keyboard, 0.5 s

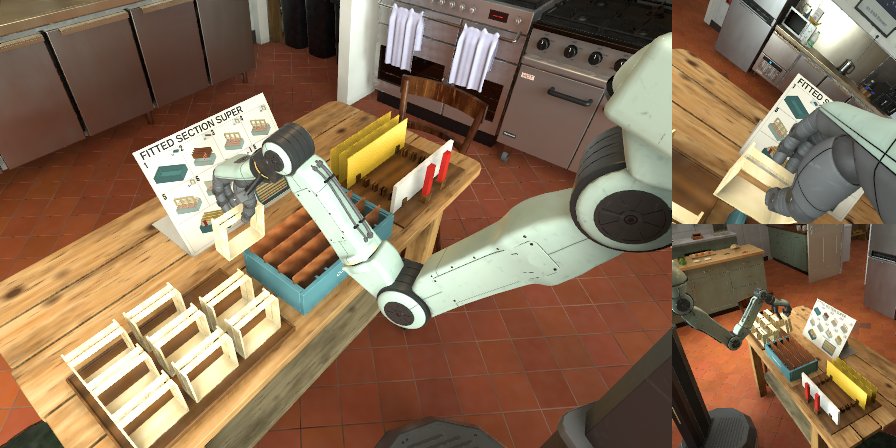R -197 628 696, -9 99 8, -76 -12 64, 29, tips 19 31 149, 31 79 150, 8 79 150, -13 49 73. Base. Camera 871, 2 69 72, 100 -2 0

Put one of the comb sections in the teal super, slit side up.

> d69 f8 w46 i2 j2 x15 thumb 1 2 -1 index 0 -1 0 middle 0 -2 0 ring 0 1 -2
